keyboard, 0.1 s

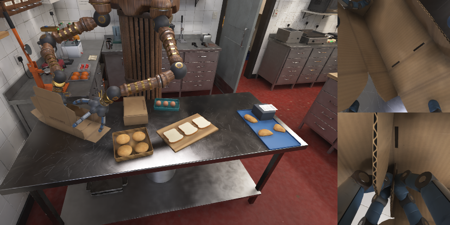R -773 801 1012, -27 90 -34, 41 -22 -89, 2, tips 0 -11 178, 10 1 177, 0 10 177, -10 -2 178. L -493 737 931, -71 70 8, 28 17 95, 195, tips 0 115 175, 116 0 176, 0 -116 175, -116 0 176. Base. Camera 1723, 2 59 81, 100 -4 0

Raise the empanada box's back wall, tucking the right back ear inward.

R> x2 L> a6 f2 w2 k1 j1 thumb 0 -2 1 index -2 0 1 middle 0 2 1 ring 2 0 1
